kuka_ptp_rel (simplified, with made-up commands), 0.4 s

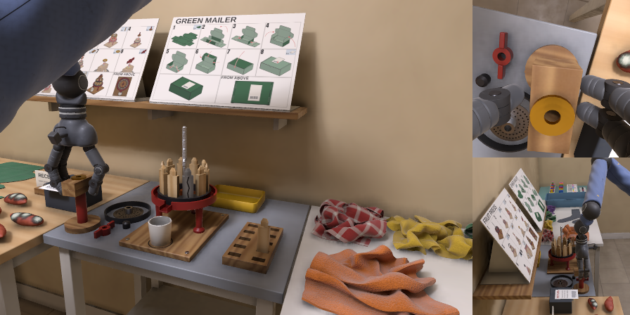R joints 130 2 -107 114 -59 30 90, 532 194 114, 0 0 -100, -43 90 0, 54, tips 0 -39 176, 15 38 178, -15 38 178. Torso joints 454. Base. Camera 141 -580 395, 79 56 -24, 59 -81 3

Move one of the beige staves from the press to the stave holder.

PTP_REL {A1 2.86, A2 2.35, A3 1.26, A4 -0.80, A5 0.07, A6 4.03, A7 -4.31}
GRIP(30.9)
SET_thumb({thumb_x 0.0, thumb_y 10.8, thumb_z 0.1})
SET_index({index_x 0.0, index_y -11.6, index_z 0.0})
SET_middle({middle_x 0.0, middle_y -11.9, middle_z -0.3})
